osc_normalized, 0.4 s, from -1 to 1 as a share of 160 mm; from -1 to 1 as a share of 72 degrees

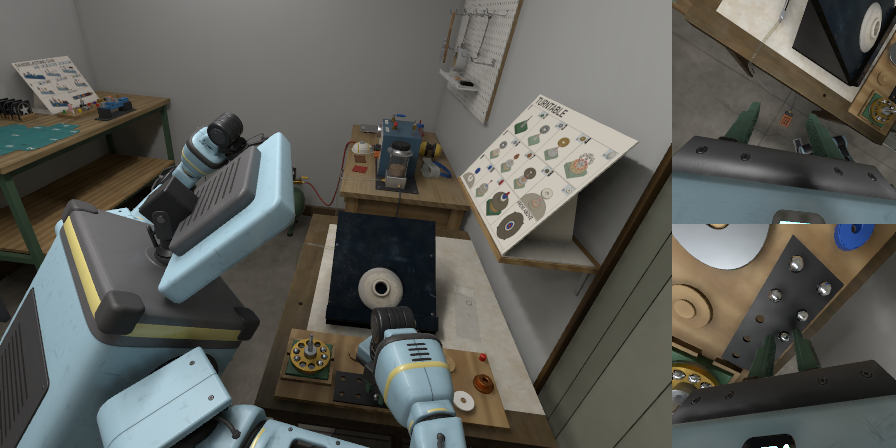R 451 -282 39, -1 0 -100, 8 -100 0, 26. L 484 272 280, 38 -19 -91, -42 -91 1, 65. Base. Camera 26 -569 756, 58 64 -51, 77 -63 8

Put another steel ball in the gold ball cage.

[0.001, -0.001, -0.044, 0.000, 0.000, 0.000, 0.53, 0.000, 0.000, 0.000, 0.000, 0.000, 0.000, -0.18, 0.000, 0.000, 0.000]
